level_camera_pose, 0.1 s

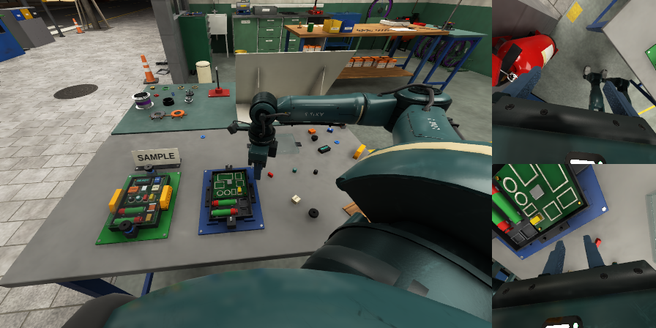R 39 410 394, -1 100 0, 21 0 98, 34. L -568 240 -16, 0 100 0, 80 0 60, 110. Base. Head -37 44. Camera 477, 0 69 72, 100 0 0
R510603348499600500521500598034 L358560246500600500580500560110 B500500500 E500500

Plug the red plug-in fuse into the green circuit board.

R515603353500600500476500597034
